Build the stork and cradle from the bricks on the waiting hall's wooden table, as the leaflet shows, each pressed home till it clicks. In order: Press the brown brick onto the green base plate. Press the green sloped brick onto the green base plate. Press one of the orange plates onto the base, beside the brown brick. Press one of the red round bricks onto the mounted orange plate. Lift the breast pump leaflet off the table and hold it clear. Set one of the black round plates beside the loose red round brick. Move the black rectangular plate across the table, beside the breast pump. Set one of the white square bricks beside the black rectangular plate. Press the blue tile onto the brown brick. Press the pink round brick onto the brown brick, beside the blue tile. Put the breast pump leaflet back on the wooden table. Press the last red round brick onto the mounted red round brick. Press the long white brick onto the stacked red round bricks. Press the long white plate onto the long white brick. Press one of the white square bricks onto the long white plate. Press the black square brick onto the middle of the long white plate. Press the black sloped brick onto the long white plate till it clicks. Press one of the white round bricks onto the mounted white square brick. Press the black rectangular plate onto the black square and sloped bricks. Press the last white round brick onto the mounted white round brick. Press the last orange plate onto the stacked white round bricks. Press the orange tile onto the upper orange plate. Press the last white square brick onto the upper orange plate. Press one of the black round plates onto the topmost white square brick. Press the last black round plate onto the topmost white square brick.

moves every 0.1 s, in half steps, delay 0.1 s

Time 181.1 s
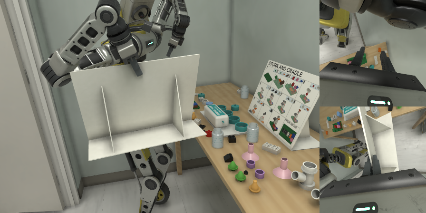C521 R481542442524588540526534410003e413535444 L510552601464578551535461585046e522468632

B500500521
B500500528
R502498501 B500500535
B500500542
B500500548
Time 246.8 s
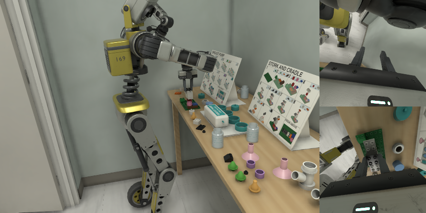C521 R536614610500600500599500514030e553558540 L478552623441578521479461590046e470468656

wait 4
R500500500
hold
hold
R500504500
R500508500
R501510498
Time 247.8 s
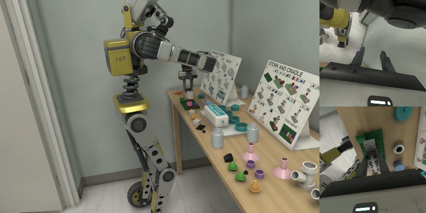C521 R536615610500600500599500514030e553558540 L478552623441578521479461590046e470468656

R501510496
R500514494
R500518494
R501520492
R501518492496500501500
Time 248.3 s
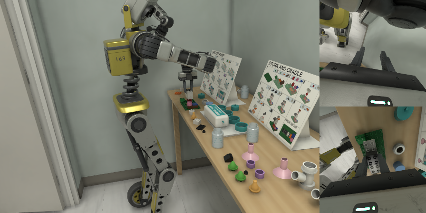C521 R536616610500600501599500514030e553559539 L478552623441578521479461590046e470468656

hold
hold
R501510496499500502500
R501504498
R501502498500500500500
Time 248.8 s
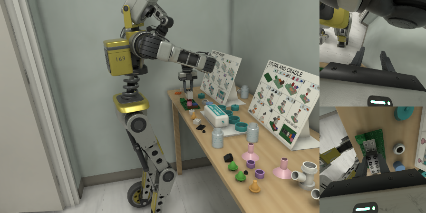C521 R536616610500600500599500514030e553559539 L478552623441578521479461590046e470468656

hold
hold
R500502500500500500516
hold
hold
R500500500
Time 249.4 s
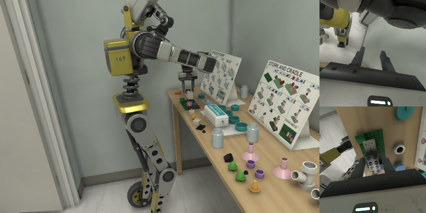C521 R536616610500600500599500514046e553559539 L478552623441578521479461590046e470468656

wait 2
R501466498500504500506
R505434493500508500500
R514418473500520500500
R525420447500532500500
R540446416500538500500
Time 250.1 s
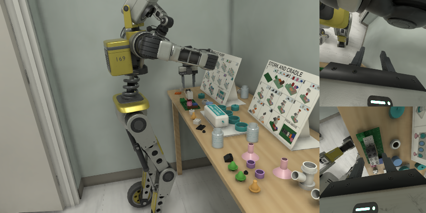C521 R537605607500600500600500506052e555554537 L478552623441578520479461590046e470468656

R549480394499540502500
R555502386497540501500
R555510386497540501500
R553510385500542500500
R553510385500542500500
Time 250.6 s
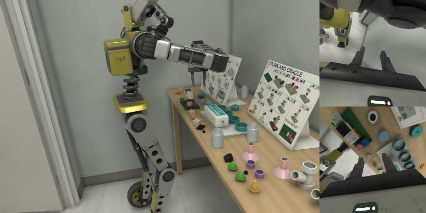C521 R551598580500600500595500470052e560552509 L478552623441578520479461590046e470468656

R553512385497540501500
R551512384497540501500
R547512383500540500500
R541514381500540500500
R535516381498540499500
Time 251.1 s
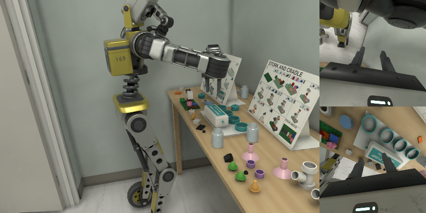C521 R564601548500600501577501436052e551550477 L478552623441578520479461590046e470468656

R529518379498540499500
R526518378500540500500
R522518376500540500500
R522518376498542499500
R519520378498542499500
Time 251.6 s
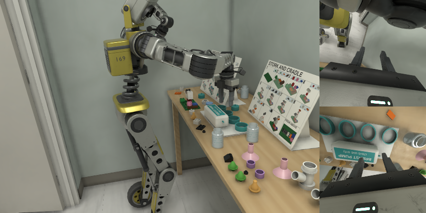C521 R572606515500600501547501412052e533542455 L478552623441578520479461590046e470468656

R513522377500540500500
R505524377500540500500
R490530378500540500500
R473534383500538500500
R458538390498532499500
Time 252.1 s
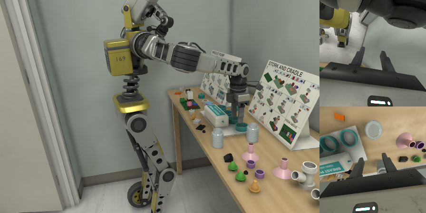C521 R574613482500600501510501400052e518532445 L478552623441578520479461590046e470468656

R449540396498526499500
R447538408500514500500
R452534418
R462528434
R470520452
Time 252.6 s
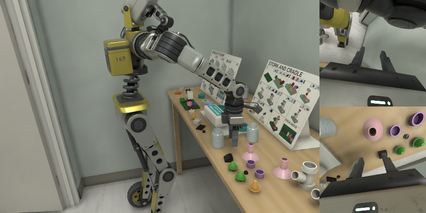C521 R562623455500600500491500400052e507523441 L478552623441578521479461590046e470468656

R484510473
hold
hold
hold
hold
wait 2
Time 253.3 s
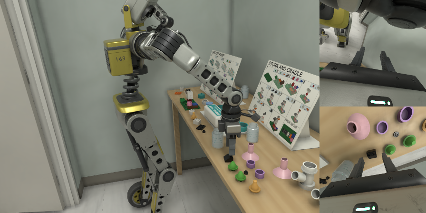C521 R558626448500600500491500400052e506521441 L478552623441578521479461590046e470468656

hold
R501500503
hold
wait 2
R497518503
R496534505
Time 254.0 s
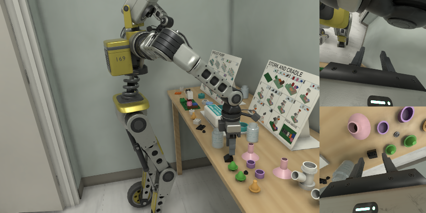C521 R558626448500600500491500400052e506521441 L478552623441578521479461590046e470468656

R499540504
R499536502
R498526499
R500516500
hold
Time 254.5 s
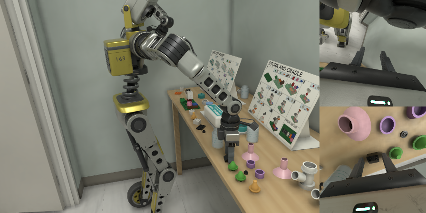C521 R557635449500600500491500400052e510526442 L478552623441578521479461590046e470468656

R500502500
hold
hold
R500500500500502500460
R500500500500502500460
R500500500500500500460
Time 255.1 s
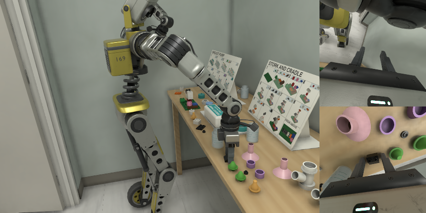C521 R557636449500600500490500400033e510526442 L478552623441578521479461590046e470468656

R500500500500498500490
R500500500500500500490
R500500500500500500490
hold
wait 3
R503468499500494500500
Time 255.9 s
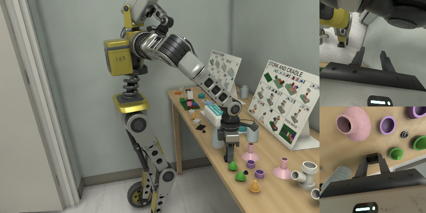C521 R557636449500600500491500400030e510526442 L478552623441578521479461590046e470468656

R503434499500484500500e468472493
R504408506500458500500e456464493
R503402522500430500500e457466496
R501414553500416500500
R499436582500412500500
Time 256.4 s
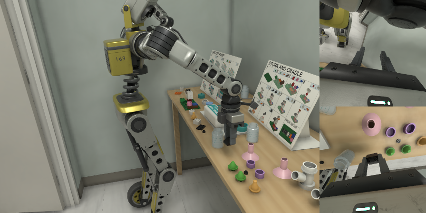C521 R558615452500600500529500404030e502519441 L478552623441578521479461590046e470468656

R496464602499410502500
R494484614499410502500
R495496619502410501500
R495498619502412501500
R493498618502412501500
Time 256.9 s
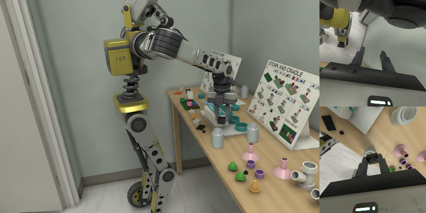C521 R557608481500600500591500459030e505520441 L478552623441578521479461590046e470468656

R493498618500412500500
R495498617500412500500
R495496617500412500500
R495496617500412500500e585572555
R495496619500412500500e588566569
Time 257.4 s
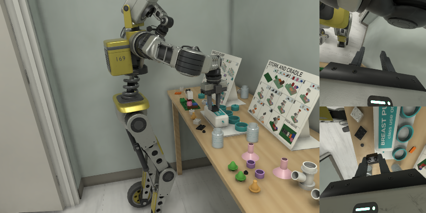C521 R555607514500600500591500541030e523538447 L478552623441578521479461590046e470468656

R495496619502412501500
R493498616502412501500
R493498616500412500500
R495496617500412500500
R493496616500414500500
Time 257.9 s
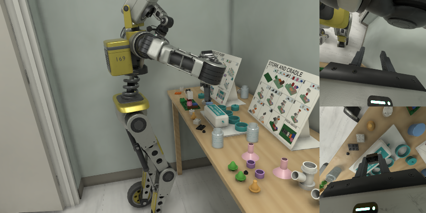C521 R554606546500600500531500595030e545553471 L478551623441578521479461590046e470468656

R493498612502416501500
R494498597503426499500
R495496581503440499500
R497498563500452500500
R497498550500462500500
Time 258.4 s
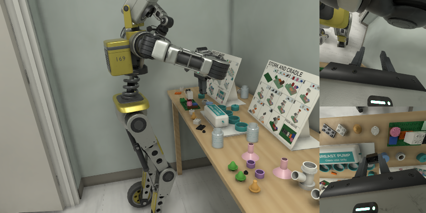C521 R552605572500600500463500593030e557557498 L478552623441578521479461590046e470468656

R498498537502472501500
R498500529502478501500
R499500516
R501500504501496498500
hold
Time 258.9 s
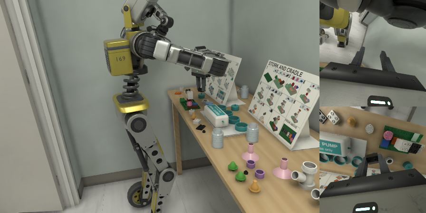C521 R552605580500600500445500584030e559556508 L478552623441578521479461590046e470468656

R500500500500500500500
B500500501
B500500509
B500500522
B500500538
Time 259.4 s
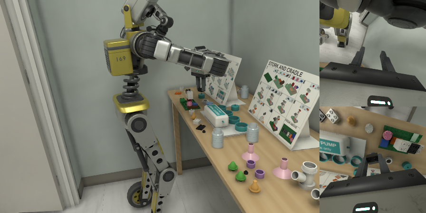C521 R552605581500600500443500582030e559556509 L477552624441578520477461589046e469468656

B500500552
L497500501 B500500562
R499500502 B500500567
B500500570
B500500568
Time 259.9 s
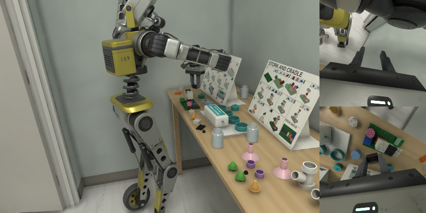C521 R545605601500600500427500568030e568556530 L463552626438578506459461582046e450468656

B500500562
B500500552
B500500540
B500500525
R501500498
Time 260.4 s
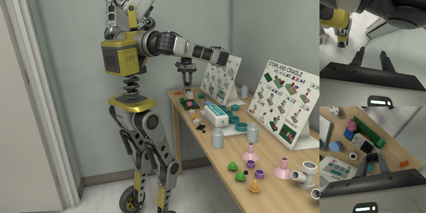C521 R536605617500600500415500552030e572556554 L450552626438578494443461572046e430468652

L503500499
hold
hold
hold
R500510500500460500500
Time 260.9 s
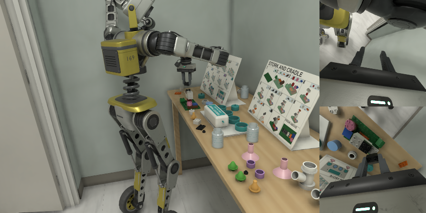C521 R535605618500600500415500552030e572556555 L450552625438578494443461572046e429468652

R498522499500420500500
R498526499500408500500
R500522500500418500500
R500514500500450500500
hold
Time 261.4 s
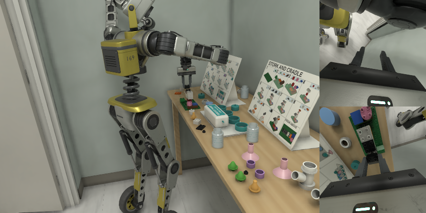C521 R535611617500600500401500489030e573554556 L450552625438578494443461572046e429468652

hold
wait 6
R501500498
hold
hold
hold
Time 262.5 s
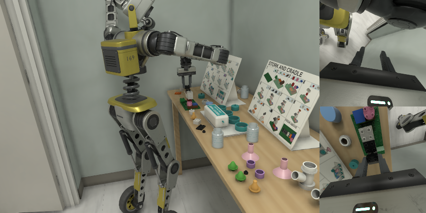C521 R535611617500600500401500486030e573554556 L450552625438578494443461572046e429468652

R501508498
R502516494
R502518494
R501516496
R502510501
R502504501
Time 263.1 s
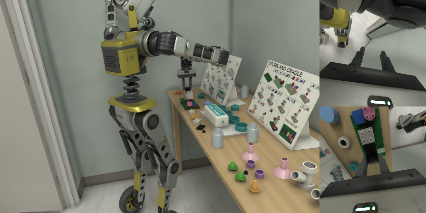C521 R535614616500600500401500486030e573556554 L450552625438578494443461572046e429468652

hold
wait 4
R497500501
hold
hold
hold
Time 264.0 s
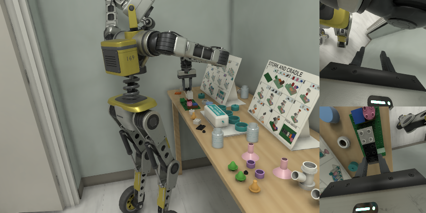C521 R535615617500600500401500486030e572556555 L450552625438578494443461572046e429468652

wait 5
R500502500
R500506500
R500506500
hold
R500504500
hold
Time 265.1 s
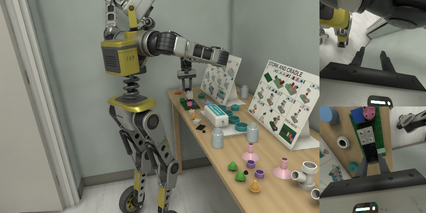C521 R535615617500600500401500486030e572556555 L450552625438578494443461572046e429468652

hold
R500500500
hold
hold
hold
R500500500500500500516
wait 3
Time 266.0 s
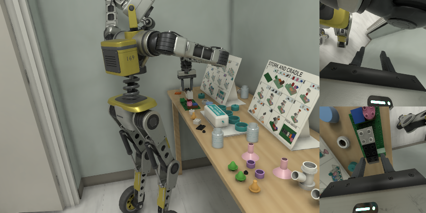C521 R535615617500600500401500486046e572556555 L450552625438578494443461572046e429468652

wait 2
R501480498500514500530
R499460496500534500500
R500462494501562503500
R500476489501584503500
R501490485501592503500
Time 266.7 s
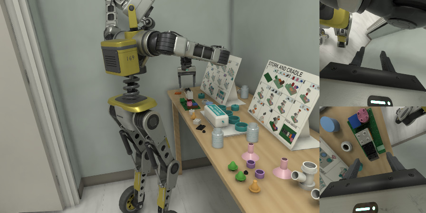C521 R535609616499600501401499512076e573555554 L450552625438578494443461572046e429468652

R502500482501594503500
R502506477501596504500
R504506476501596503500
R504506476501594503500
R505506480502588501500
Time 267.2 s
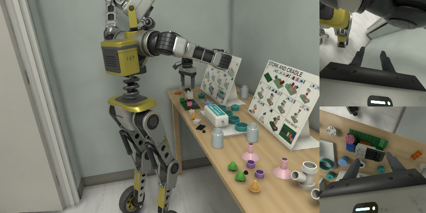C521 R536609611498600503447496584076e573559547 L450552625438578494443461572046e429468652

R502502488502556501500
R501500496500520500500
hold
hold
hold
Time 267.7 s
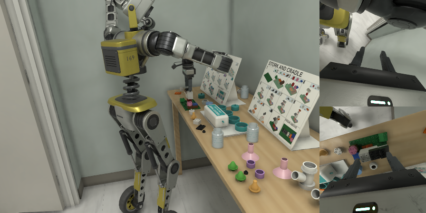C521 R536609608499600505487495599076e573562543 L450552625438578494443461572046e429468652

R501510498500502500500
R503518497
R503520497500502500500
R501516498
R499516497498500499500e494512498
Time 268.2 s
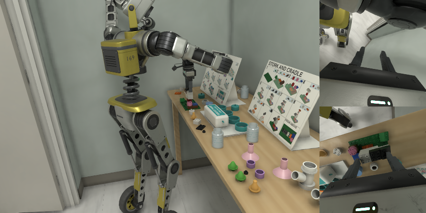C521 R537612607499600505488495599076e573563542 L450552625438578494443461572046e429468652

R498518495496500501500
R499516496494500500500
R500520494492500499500
R500520494490500499500
R499520491489500500500
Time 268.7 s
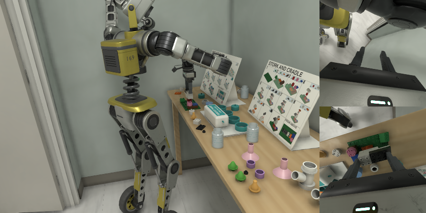C521 R537614608500600504488496599077e572564543 L450552625438578494443461572046e429468652

R500520489
R500520489491500501500
hold
R501514492494500500500
R500504494496500499500
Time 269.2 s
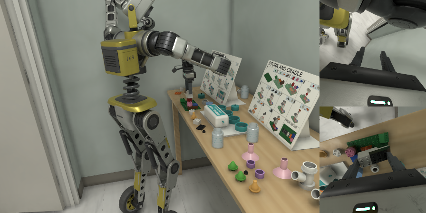C521 R537615608500600501488499599078e572564544 L450552625438578494443461572046e429468652

R501492498498500499500
R502482501500500500500
R501478503
R499486502
hold
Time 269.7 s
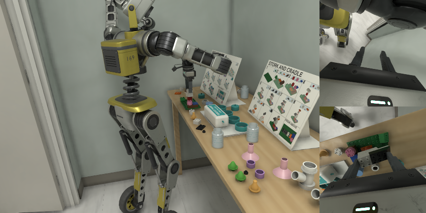C521 R537613607500600500488500599078e572563544 L450552625438578494443461572046e429468652

hold
hold
R500504500
R500510500
R500512500
R500510500
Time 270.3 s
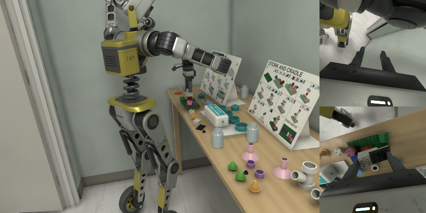C521 R537613608500600500488500599078e572563545 L450552625438578494443461572046e429468652

R500508500
R500506500
R500504500
hold
hold
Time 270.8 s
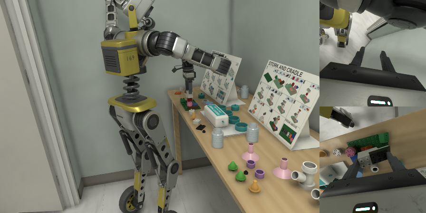C521 R537615608500600500488500599078e572564544 L450552625438578494443461572046e429468652

R500500500
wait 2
R501500498502500501500
R501500498506500500500
R499502497508500501500
R499502497508500501500
R501502496508500501500
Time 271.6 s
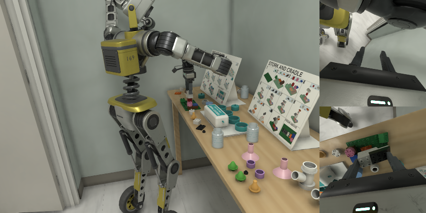C521 R537615607500600504488496599078e572564542 L450552625438578494443461572046e429468652

R501502496510500501500
R501502496508500501500
R501502498506500502500
hold
hold
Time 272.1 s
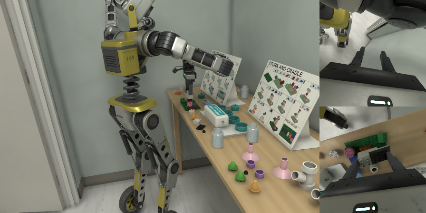C521 R537615607498599512488488599078e573564537 L450552625438578494443461572046e429468652

hold
R499504497502500501500
R499504497506500500500
R499504496508500501500
R501504496508500501500
